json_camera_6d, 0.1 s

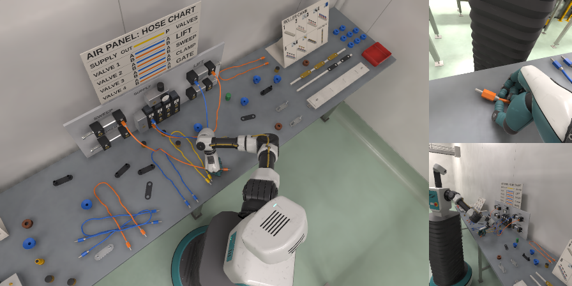R 34 144 1544, 33 42 85, -4 90 -43, 0, tips 18 34 106, 19 53 108, 6 44 74, -10 40 66, -21 39 60. Base. Camera 2301, 11 -42 -90
{"arm": {"position": [0.034, 0.144, 1.544], "rotation": [0.943, -0.112, -0.313, -0.036, 0.901, -0.432], "gripper": 0.000, "thumb": [0.018, 0.034, 0.106], "index": [0.019, 0.053, 0.108], "middle": [0.006, 0.044, 0.074], "ring": [-0.010, 0.040, 0.066], "little": [-0.021, 0.039, 0.060]}, "base": [0.000, 0.000, 0.000]}

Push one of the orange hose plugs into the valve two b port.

{"arm": {"position": [0.035, 0.142, 1.542], "rotation": [0.943, -0.112, -0.314, -0.037, 0.901, -0.432], "gripper": 0.000, "thumb": [0.018, 0.046, 0.101], "index": [0.020, 0.045, 0.102], "middle": [0.006, 0.044, 0.071], "ring": [-0.010, 0.040, 0.064], "little": [-0.021, 0.039, 0.057]}, "base": [0.000, 0.000, 0.000]}
